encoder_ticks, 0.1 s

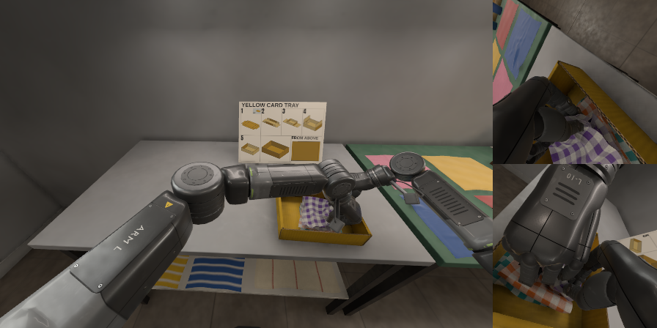R joints 53 56 -39 84 108 -79 -63, 494 -287 901, 4 18 -98, 19 96 19, 0, tips 19 40 124, 20 54 126, 8 49 126, -13 47 122, -28 49 109. L joints 90 -18 -93 62 86 -57 -27, 429 -265 885, 29 13 -95, 20 96 19, 0, tips 13 -41 125, 21 -52 126, 5 -53 127, -12 -45 121, -27 -49 109. Torso joints 258. Base. Head 2 34. Camera 117 0 1360, 79 3 -62, 4 -100 -1
2653,2680,1606,3003,3281,1147,1335,0,19,40,124,20,54,126,8,49,126,-13,47,122,-28,49,109,3074,1845,988,2756,3023,1397,1742,0,13,-41,125,21,-52,126,5,-53,127,-12,-45,121,-27,-49,109,258,0,0,2048,2072,2435

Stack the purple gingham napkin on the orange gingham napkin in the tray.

2652,2680,1606,3002,3280,1148,1334,0,18,58,115,20,45,121,5,48,123,-13,54,122,-29,56,110,3074,1846,988,2758,3021,1398,1745,0,18,-62,115,20,-42,121,4,-50,123,-12,-50,121,-29,-56,110,258,0,0,2048,2070,2435
